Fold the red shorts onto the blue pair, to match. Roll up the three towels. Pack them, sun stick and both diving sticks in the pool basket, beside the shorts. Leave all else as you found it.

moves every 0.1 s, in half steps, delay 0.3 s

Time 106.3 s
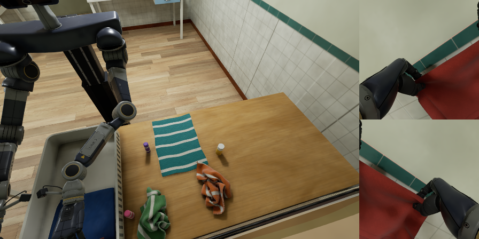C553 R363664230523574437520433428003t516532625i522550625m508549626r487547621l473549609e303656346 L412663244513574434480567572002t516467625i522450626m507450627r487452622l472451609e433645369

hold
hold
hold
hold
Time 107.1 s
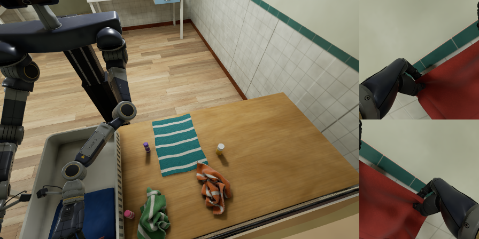C553 R363664230523574437520433428003t516532625i522550625m508549626r487547621l473549609e303656346 L412663244513574434480567572002t516467625i522450626m507450627r487452622l472451609e433645369

hold
hold
hold
hold
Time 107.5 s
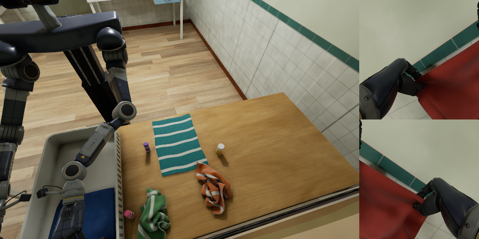C553 R363664230523574437520433428003t516532625i522550625m508549626r487547621l473549609e303656346 L412663244513574434480567572002t516467625i522450626m507450627r487452622l472451609e433645369

hold
hold
hold
hold
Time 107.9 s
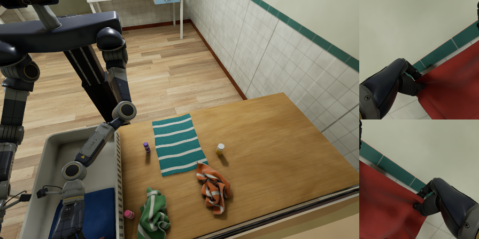C553 R363664230523574437520433428003t516532625i522550625m508549626r487547621l473549609e303656346 L412663244513574434480567572002t516467625i522450626m507450627r487452622l472451609e433645369

hold
hold
hold
hold
hold
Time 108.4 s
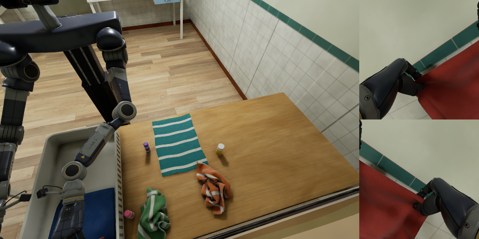C553 R363664230523574437520433428003t516532625i522550625m508549626r487547621l473549609e303656346 L412663244513574434480567572002t516467625i522450626m507450627r487452622l472451609e433645369

hold
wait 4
R505502493 L505504493
R507508484 L509510484
R507512484 L509514484
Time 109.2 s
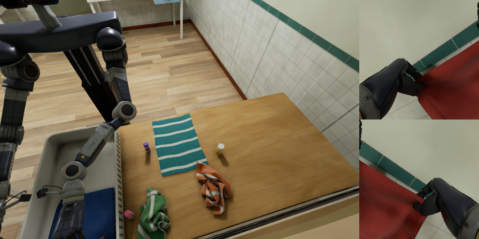C553 R363664230523574437520433428003t516532625i522550625m508549626r487547621l473549609e303656346 L412663244513574434480567572002t516467625i522450626m507450627r487452622l472451609e433645369

R506514489 L508516490
R503516497 L504516499
R501518506 L502516508
R499522513 L499520513
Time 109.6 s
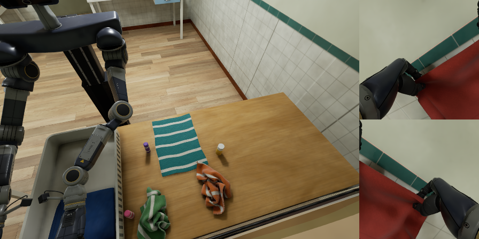C553 R364667226523574437520433428003t516532625i522550625m508549626r487547621l473549609e307654344 L414667239513574434480567572002t516467625i522450626m507450627r487452622l472451609e428642367

R497522515 L499522515
R497522515 L498524517
R496522517500502502500e498510509 L498522521
R495524524502502502500e495514513 L496524528502500502500
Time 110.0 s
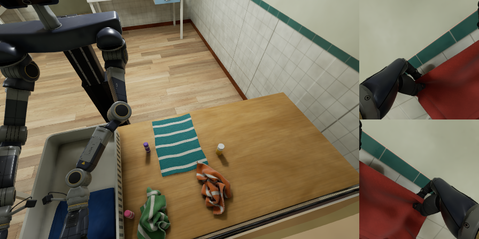C553 R364672227523574437520433428003t516532625i522550625m508549626r487547621l473549609e308658346 L414672240513574434480567572002t516467625i522450626m507450627r487452622l472451609e428644368

R494522530e494520518 L494522530
R493524534502498500500e493524522 L495524532502500502500
R491524535e493524524 L493524534
R493524532502500502500e493522522 L493524534502500500500
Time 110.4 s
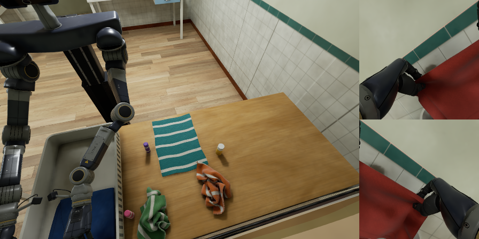C553 R363678232522575438519434427003t516532625i522550625m508549626r487547621l473549609e306662350 L412678245512575435480566572002t516467625i522450626m507450627r487452622l472451609e430649371

R493524532e494520522 L493524534
R493524532502500502500 L495526532502500502500
R493526532504500501500 L493526532504500501500
R492526530 L495526532504500501500
